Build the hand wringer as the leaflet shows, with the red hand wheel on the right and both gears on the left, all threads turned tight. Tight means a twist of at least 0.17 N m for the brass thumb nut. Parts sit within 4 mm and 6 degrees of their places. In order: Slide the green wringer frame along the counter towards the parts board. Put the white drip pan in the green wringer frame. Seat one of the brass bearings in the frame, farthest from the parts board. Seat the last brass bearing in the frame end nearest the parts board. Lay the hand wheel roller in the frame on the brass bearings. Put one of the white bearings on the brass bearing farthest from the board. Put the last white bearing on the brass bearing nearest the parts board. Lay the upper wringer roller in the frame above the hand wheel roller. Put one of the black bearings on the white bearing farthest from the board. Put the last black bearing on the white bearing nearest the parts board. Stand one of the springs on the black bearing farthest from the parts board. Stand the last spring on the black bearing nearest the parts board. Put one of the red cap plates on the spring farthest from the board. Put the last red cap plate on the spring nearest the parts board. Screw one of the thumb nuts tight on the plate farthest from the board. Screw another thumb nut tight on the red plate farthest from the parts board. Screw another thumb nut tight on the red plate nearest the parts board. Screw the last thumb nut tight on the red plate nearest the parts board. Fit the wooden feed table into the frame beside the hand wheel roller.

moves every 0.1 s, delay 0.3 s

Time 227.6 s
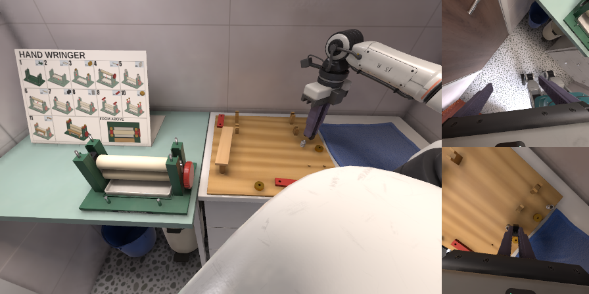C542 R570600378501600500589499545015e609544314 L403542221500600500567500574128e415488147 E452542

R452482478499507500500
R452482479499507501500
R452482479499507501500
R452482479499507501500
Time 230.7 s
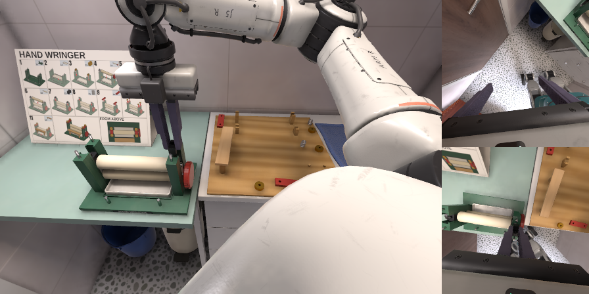C542 R473575334500600500600500496015e546520347 L403542221500600500567500574128e415488147 E452542

R500506500
R500508500
R500506501
hold
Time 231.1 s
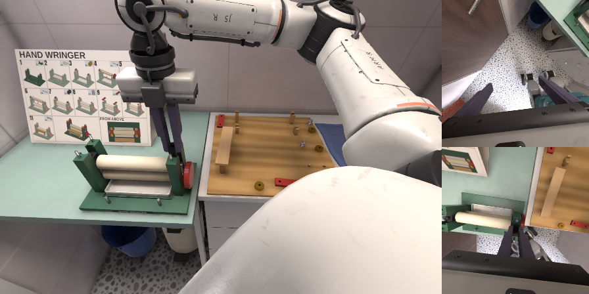C542 R472577334500600500600500495015e545521347 L403542221500600500567500574128e415488148 E452542

hold
hold
R500500500500500500511
hold
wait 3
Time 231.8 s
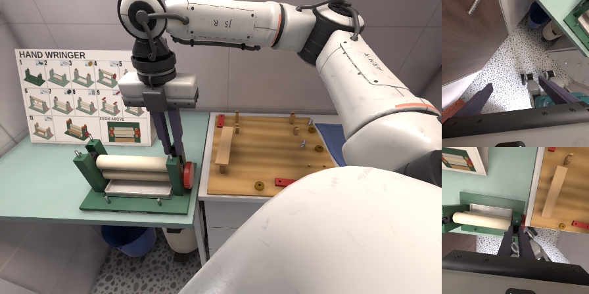C542 R473579334500600500600500495015e546522347 L403542221500600500567500574128e415488148 E452542

R500500500
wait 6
R500491500
R501482501
R506476503
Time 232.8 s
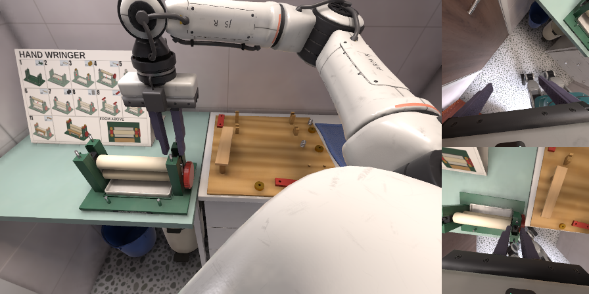C542 R473579334500600500600500495026e546522347 L403542221500600500567500574128e415488147 E452542

R514478506500500500505
R525490510
R535504515
R543513519
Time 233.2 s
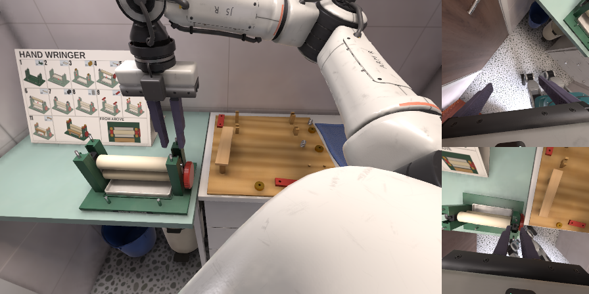C542 R474573335500600500600500496026e546520347 L403542221500600500567500574128e415488147 E452542

R547517520
R548517520
R548517520
R547517520
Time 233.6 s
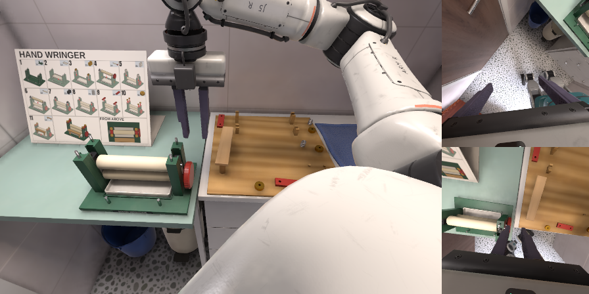C542 R488572341500600500600500495031e560523346 L403542221500600500567500574128e415488147 E452542

R547517520
R548517520
R548517520
R548517520
